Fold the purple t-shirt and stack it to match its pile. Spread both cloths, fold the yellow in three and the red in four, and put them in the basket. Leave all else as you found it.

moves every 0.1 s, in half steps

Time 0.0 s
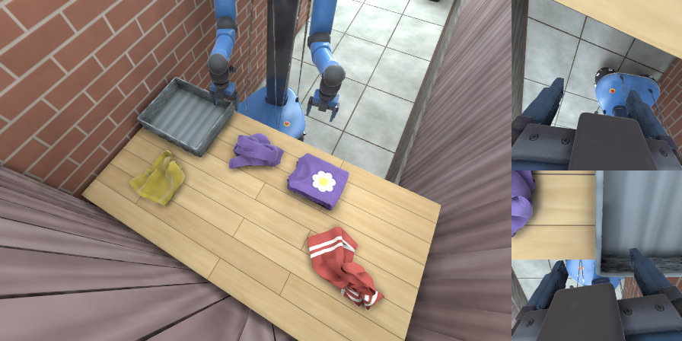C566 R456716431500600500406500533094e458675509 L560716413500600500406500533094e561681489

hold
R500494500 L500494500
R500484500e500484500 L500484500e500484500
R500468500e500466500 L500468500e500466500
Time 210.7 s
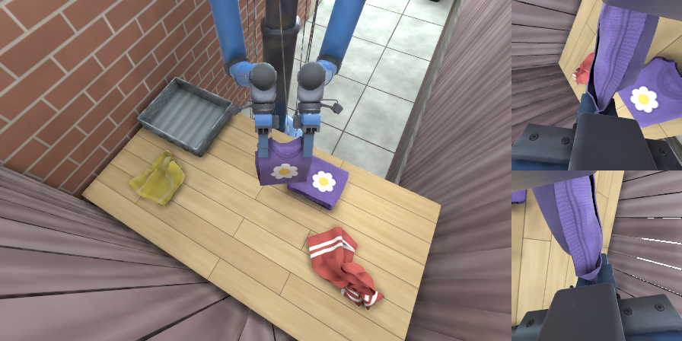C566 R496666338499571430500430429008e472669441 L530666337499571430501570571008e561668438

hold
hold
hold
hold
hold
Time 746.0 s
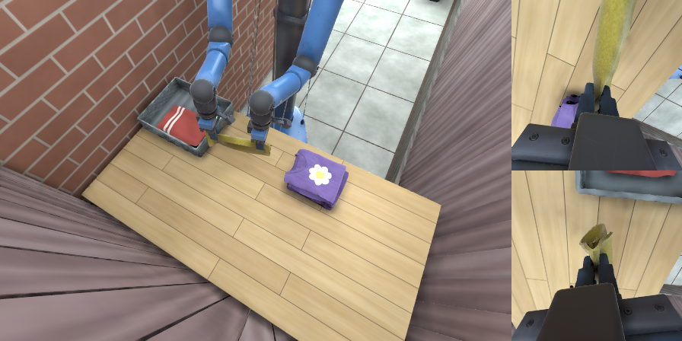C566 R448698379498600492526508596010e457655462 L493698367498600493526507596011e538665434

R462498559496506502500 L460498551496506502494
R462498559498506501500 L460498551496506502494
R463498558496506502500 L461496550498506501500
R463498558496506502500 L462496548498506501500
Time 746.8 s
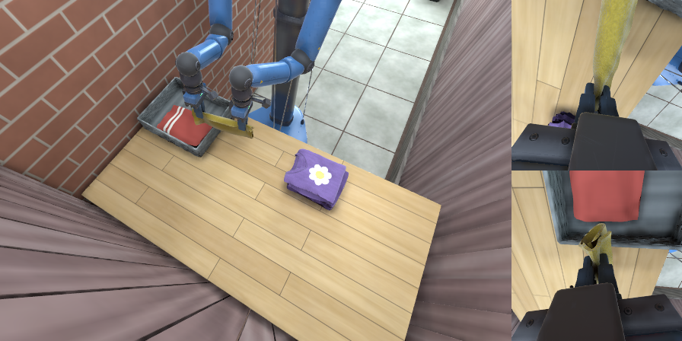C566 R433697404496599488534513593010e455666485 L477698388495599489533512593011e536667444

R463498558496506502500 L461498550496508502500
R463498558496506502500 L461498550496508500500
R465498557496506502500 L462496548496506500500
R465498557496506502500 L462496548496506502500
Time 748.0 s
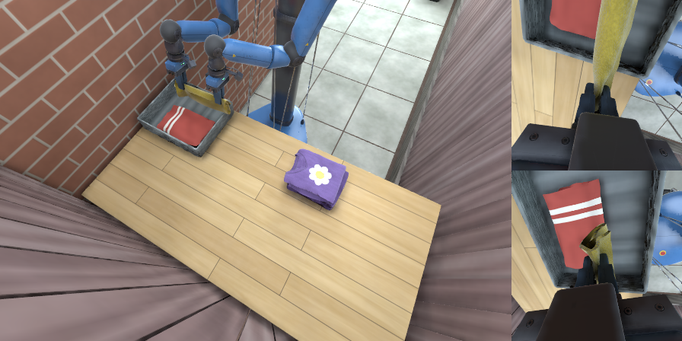C566 R409697444491598481545521587010e461671512 L450698423491598482545520587011e528667453

R465504557497504504500 L462502552497506504500
R465502557496504502500 L463504549497504504500
R465502557496506502500 L463502549496504502500
R468508554 L467508548498506501500
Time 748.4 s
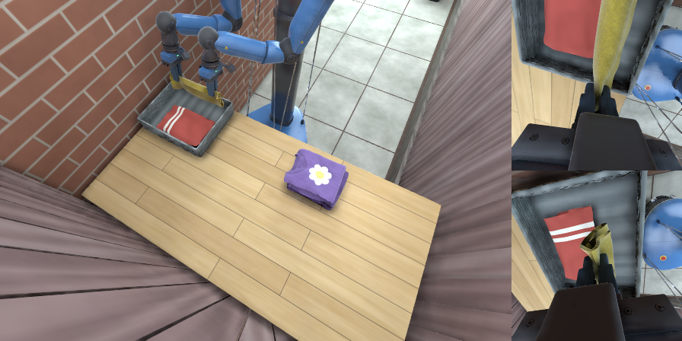C566 R402698455489597479547524585010e465671516 L443698433489597480547523585010e524665456

R483528536504502500500 L483528532504504498500
R499548519512502496500 L500548516511500494500
R507554510514502492500 L507556510514500492500
R507556510514500492500 L509556509514500492500
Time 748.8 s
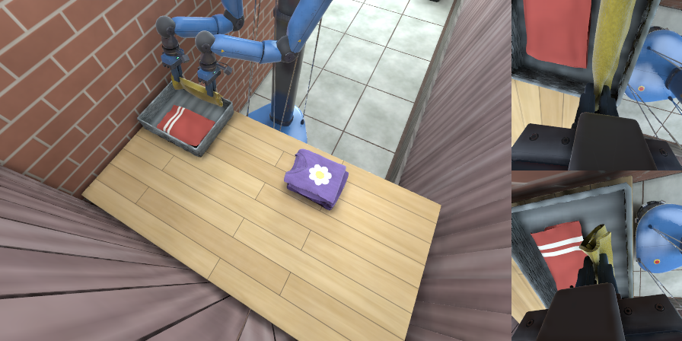C566 R400707462492599485549517585009e466671516 L440707439492599486549516586010e523665457

R507556512512500493500 L507556510512500493500
R507550512511500494500 L507550510512500493500
R504528507507500496500 L507528508
L504508503
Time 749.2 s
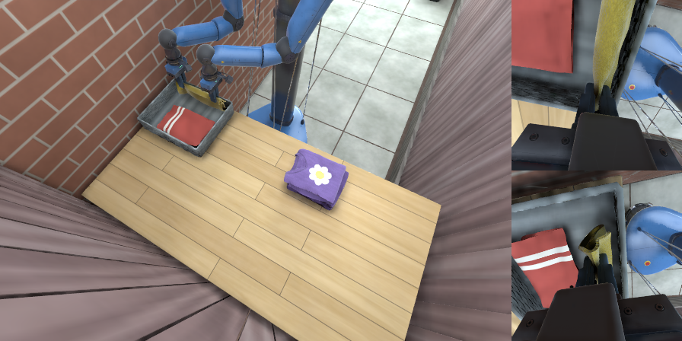C566 R401717464496600493550508586009e466671516 L441717441496600494549507587010e523665456

hold
hold
hold
hold
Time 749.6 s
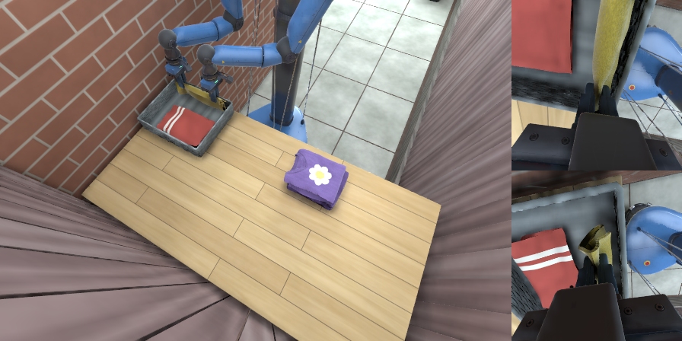C566 R401717464496600493550508586009e466671516 L442717441496600494549507587010e523665456

L500500500
hold
R501500502
R500506500504500498500 L499504498504500498500
R499512498509500495500 L499512498509500495500
R498516496511500494500 L500518496511500494500
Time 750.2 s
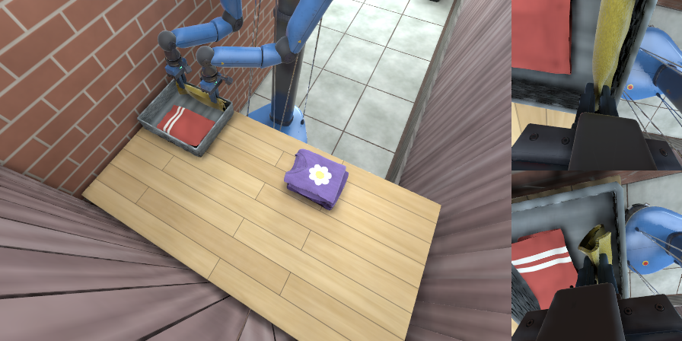C566 R401718464497600495550506586009e464671515 L441718441497600496549505587010e522664455

R496518497511500494500 L498518496511502494500
R496518497511500494500 L498516496511500494500
R498516496511500494500 L498516496511500492500
R496514493511500494500 L496514493511500492500
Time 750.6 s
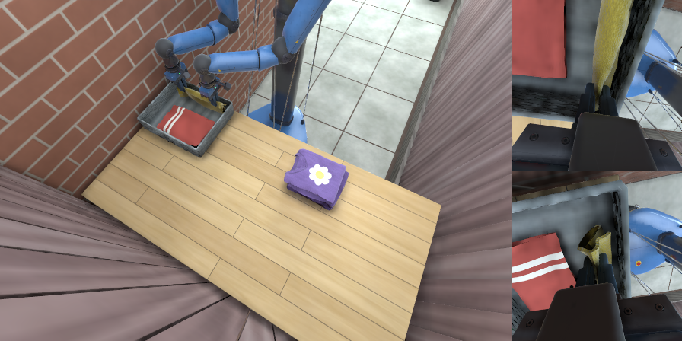C566 R400722463503600504550495586009e460671512 L441723440503600505550494587010e518662453

R493510488511500494500 L493510488511500494500
R492508486511500494500 L491508484511500494500
R491508484512500493500 L493508483511500494500
R490508485511500494500 L491508484511500494500
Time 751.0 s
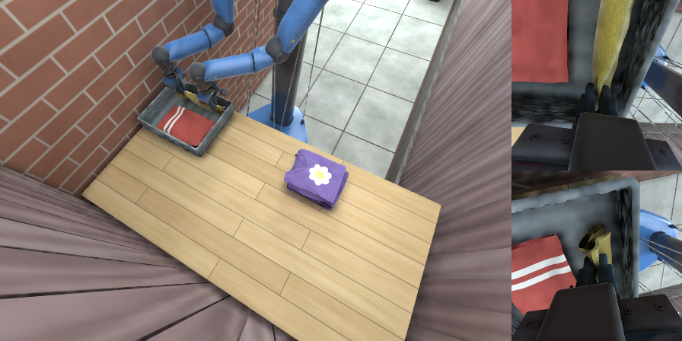C566 R399725460507599512550486586009e454671506 L439725437507599514549485586010e512659449

R491506487511500494500 L492508486511500494500
R493508488509498495500 L495508487509500495500
R494510489505498497500 L496508488505500497500
R495510491504500498500 L495508491504500498500
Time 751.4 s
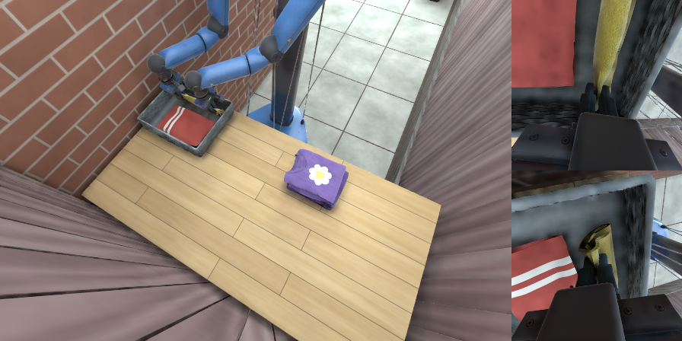C566 R397727457511598518549479585009e449670501 L437727434511597520549478584010e506655446

R495510491504500498500 L497510490503500496500
R494508489504500498500 L494510489503500496500
R494510489505500497500 L494510489504500498500
L497506495504500498500
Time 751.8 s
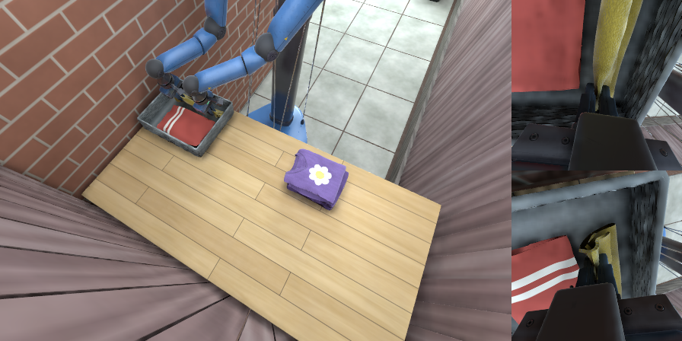C566 R396729455512597521548475584009e446668498 L436729432513597522549475584010e502651443

hold
hold
hold
L502500499
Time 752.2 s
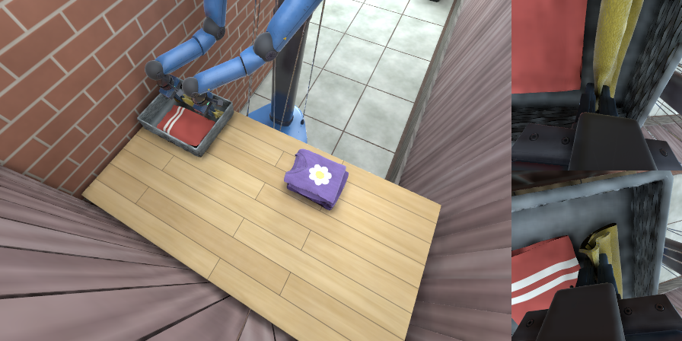C566 R396729455513597522548475584009e446668498 L436730432513597523548474584010e501651443

hold
hold
hold
hold
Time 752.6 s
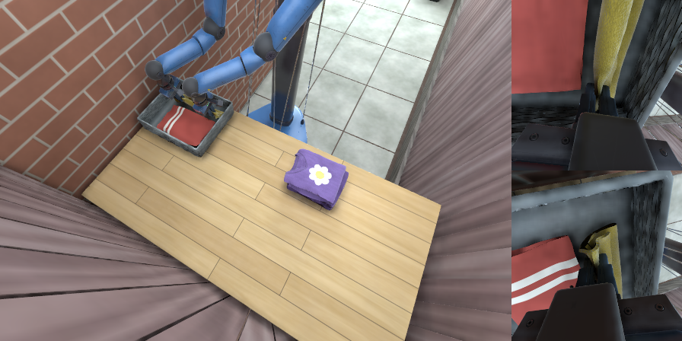C566 R396729455513597522548475584009e446668498 L436730432513597523548474584010e501650443

hold
hold
hold
hold
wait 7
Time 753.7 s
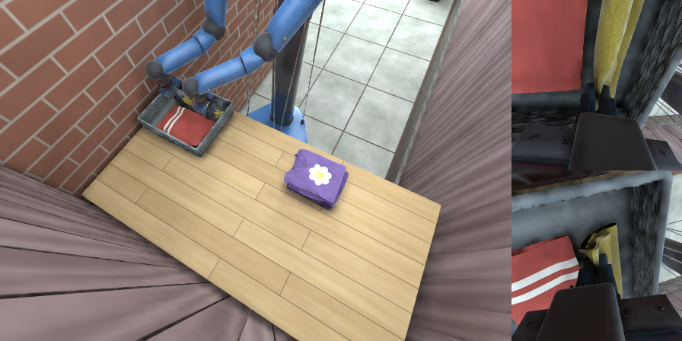C566 R396729455513597522548475584009e446668498 L436730432513597523548474584010e501650443

R498506501 L501506502
R498514501 L501512502
R501516502 L501514502
R501516502 L503516501
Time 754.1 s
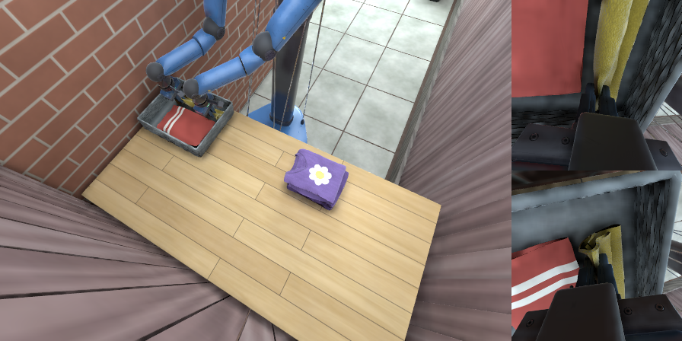C566 R396732455513597522548475584009e446668498 L436733432513597523548474584010e500650442

R501514502 L503516501
R502514504 L502514504
R502514504 L502512504
R502512504 L502512504
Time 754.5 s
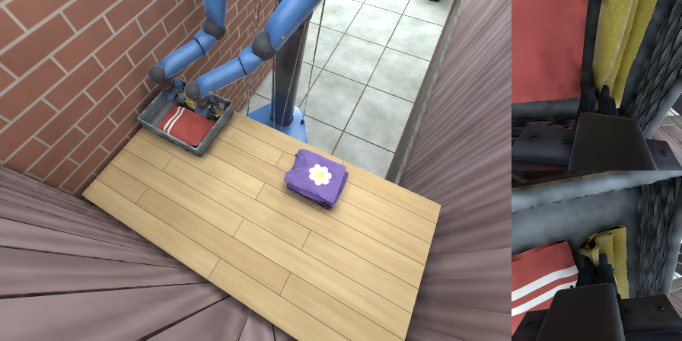C566 R396736456513597522548475584009e446668498 L436736433513597523548474584010e499649442

R501508502
hold
L502500499
hold
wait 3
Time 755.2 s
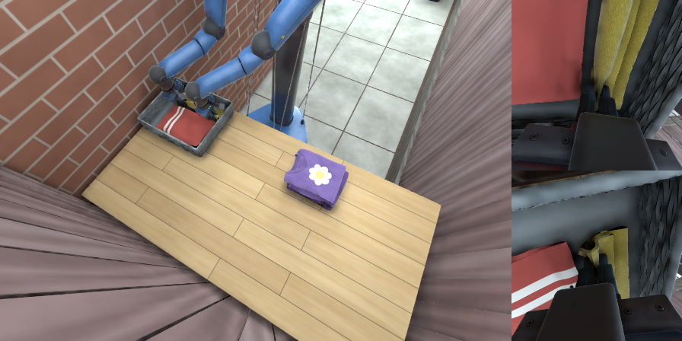C566 R396736456513597522548475584009e446668498 L437737433513597523548474584010e499648442

R500498500500500500536 L500498500498500501535
R499496498498500501500 L499496498
R499494498496500502500 L499494498498500501500
R497494499496500502500 L498494496496500502500
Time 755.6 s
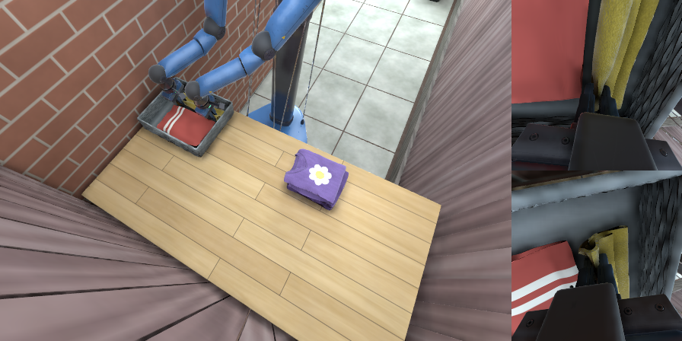C566 R396736455512597520549477584016e446669498 L436736432512597521549476584020e500649443

R496494497 L499494498
R498494496496500502500 L499494498498500501500
R500494496 L498494496496500502500
R499492498496500502500 L498494496496500502500
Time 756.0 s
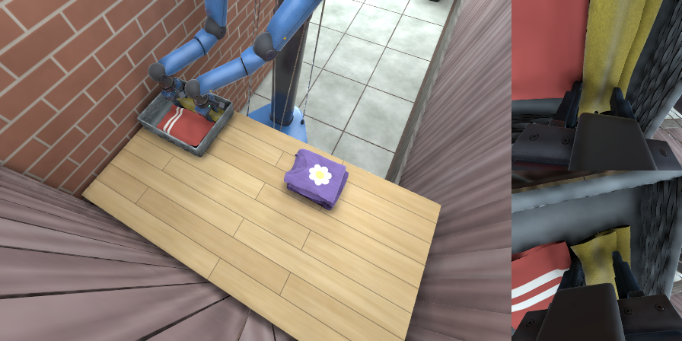C566 R395734455511598518549479585045e447669499 L436735432511598519549478584045e502651443

R497482495495500503500 L497484495495500503500
R495474491493500504500 L495472491493498504500
R495470491493500504500 L495468491491500505500
R495470491493500504500 L495470491493500504500
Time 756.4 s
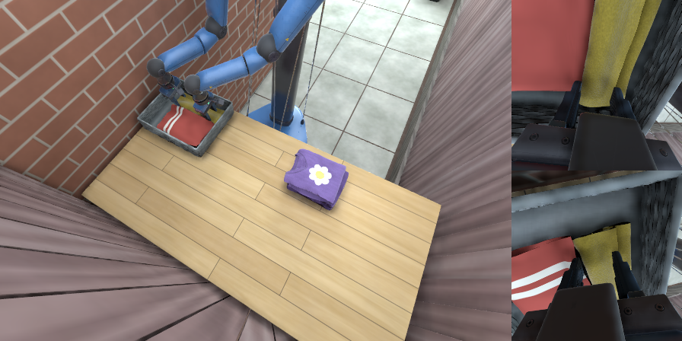C566 R394729453508599513549484586045e448669500 L435730430508599514549484585045e505654445

R497482495 L497482495496500502500
R499494498
hold
L500500500
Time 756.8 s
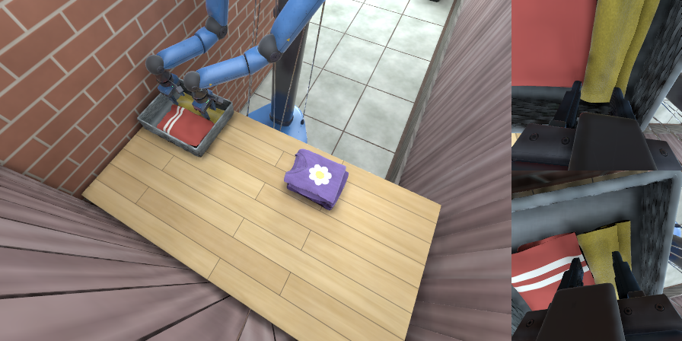C566 R394727452507599512549486586045e448669500 L435727429507599513549486586045e506654445

R502494499498500501540 L502494499498500501540
R506466499488500507540 L507464496488500507540
R512434498479500511540 L513432495479500511540
R514416497474500514540 L520416496474500514540
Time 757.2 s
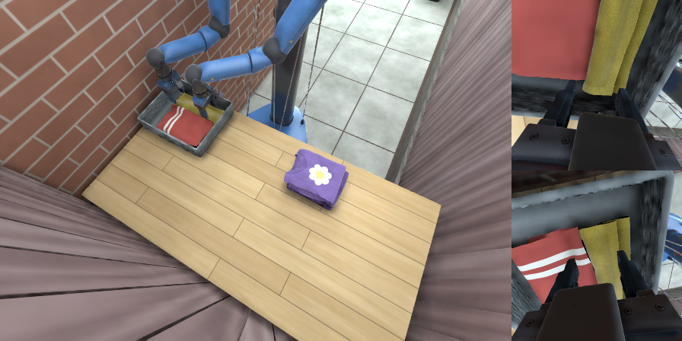C566 R395720452503600503550496587066e452670504 L436720428502600504550495587067e511658448

R516412496475500516528 L522412495474500514527
R527430495478500514500 L539428488477500512500
R538452491482500509500 L561450478482500509500
R546462489484500509500 L576462473484500509500
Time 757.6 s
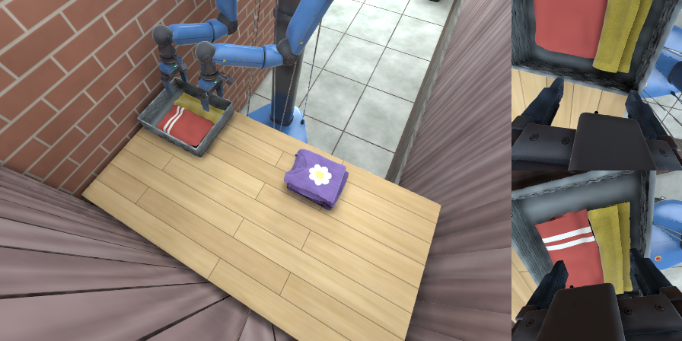C566 R401705451492599486549516586094e460671511 L445704426492599487549515586094e524665452

R548462488486500508500 L578464472486500508500
R547462490486500508500 L579464473486500508500
R548462492486500508500 L580462475485500506500
R548462492486500508500 L578462476485500506500
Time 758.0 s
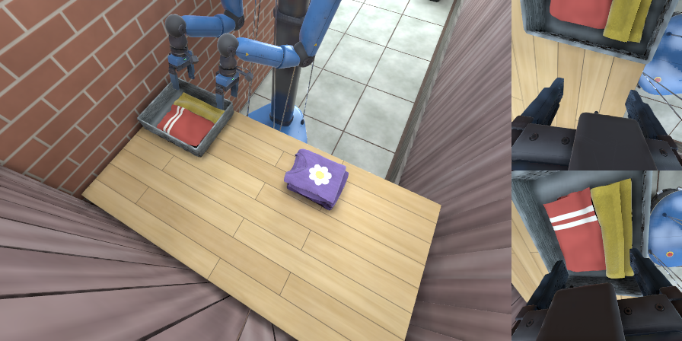C566 R411696448486596476548528583094e467671519 L462696420486596477548527583094e541670456

R545462491486498508500 L575464475486500508500
R545464491483498507500 L576464473484500509500
R547464490483500507500 L576462473483500507500
R547462490486500508500 L577462474485498506500
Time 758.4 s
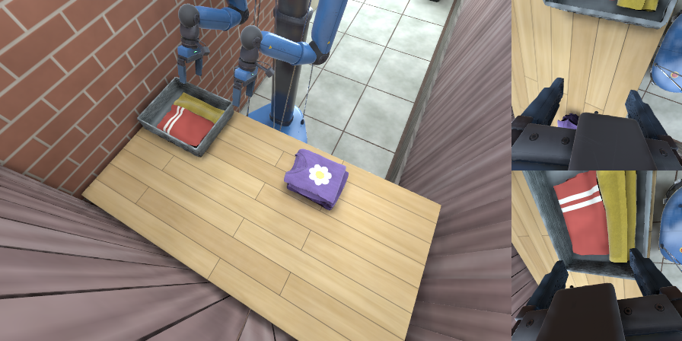C566 R422688446480591465545540579094e471670528 L479688414480592466546540579094e556671460

R545462491486500508500 L574464476486498508500
R531474495491500505500 L549476485489500506500
R511490499496500502500 L518490495
R499500498
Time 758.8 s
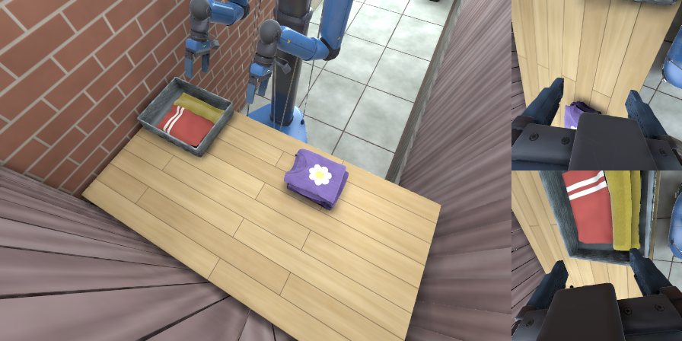C566 R429682445476588459544548576094e472669533 L490682411476588459544547576094e565671465

hold
hold
hold
L503500501
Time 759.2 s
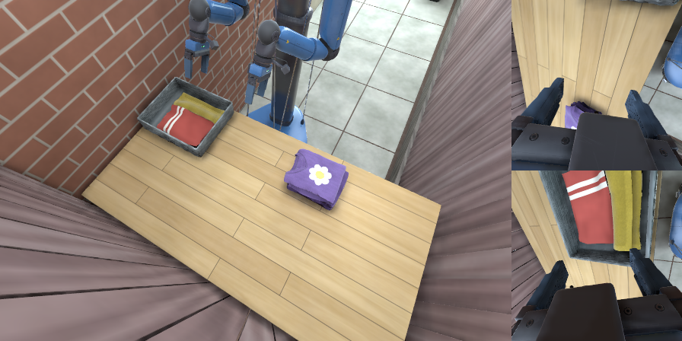C566 R428683445477588459544548576094e472669533 L489682410476588459544547577094e565671465

hold
hold
R500500500
hold
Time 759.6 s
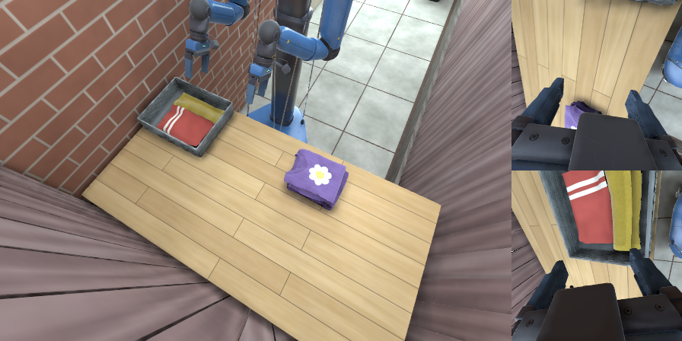C566 R428682445477588459544548576094e472669533 L489682410476588459544547576094e565671465

hold
hold
hold
hold
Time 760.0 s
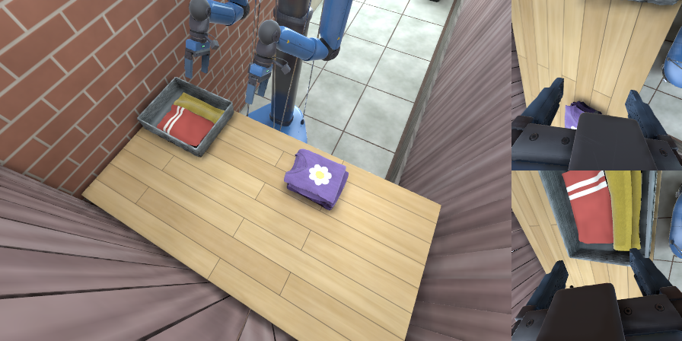C566 R428682445477588459544548576094e472669533 L489682410476588459544547577094e565671465

hold
hold
hold
hold
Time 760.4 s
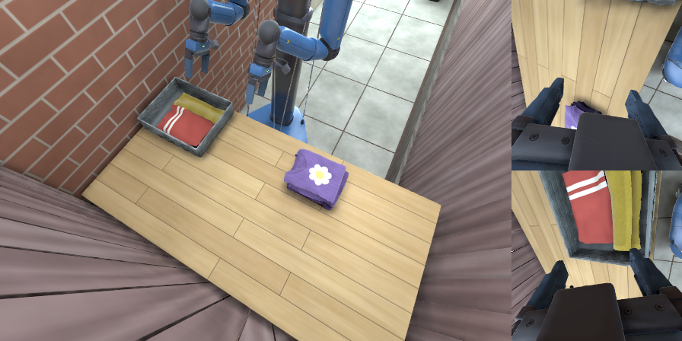C566 R428682445477588459544548576094e472669533 L489682410476588459544547577094e565671465

done
